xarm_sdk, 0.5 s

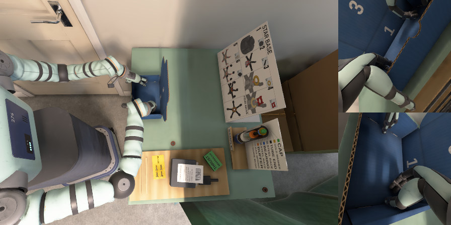R 539 13 19, -10 -20 -97, 83 53 -20, 19, tips 9 22 105, 17 54 105, 3 53 105. L 521 190 21, 3 15 -99, -91 42 3, 81, tips 13 10 103, 18 -88 105, -1 -86 106. Base. Camera 493 -245 930, 15 24 -96, 94 -33 7
right.set_servo_cartesian([539.2, 12.5, 18.9, -168.6, 6.6, 124.0])
right.set_gripper_position(197)
right.move_thumb(9.3, 22.1, 104.8)
right.move_index(17.5, 53.8, 105.1)
right.move_middle(3.4, 52.8, 105.2)
left.set_servo_cartesian([520.5, 189.8, 20.6, 178.2, 8.4, -115.1])
left.set_gripper_position(850)
left.move_thumb(12.9, 10.4, 103.2)
left.move_index(17.8, -87.5, 104.8)
left.move_middle(-1.4, -86.4, 105.8)
base.move(0.0, 0.0, 0.0)

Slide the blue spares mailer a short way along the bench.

right.set_servo_cartesian([547.6, 32.4, 17.8, -174.1, 2.6, 123.8])
right.set_gripper_position(223)
right.move_thumb(11.3, 24.1, 105.1)
right.move_index(18.0, 61.0, 106.9)
right.move_middle(3.5, 53.2, 105.8)
left.set_servo_cartesian([514.1, 168.6, 21.8, 178.9, 1.7, -113.8])
left.move_thumb(12.8, 10.3, 102.8)
left.move_index(18.1, -88.7, 104.4)
left.move_middle(2.2, -89.3, 105.7)
base.move(0.2, 0.0, 0.0)
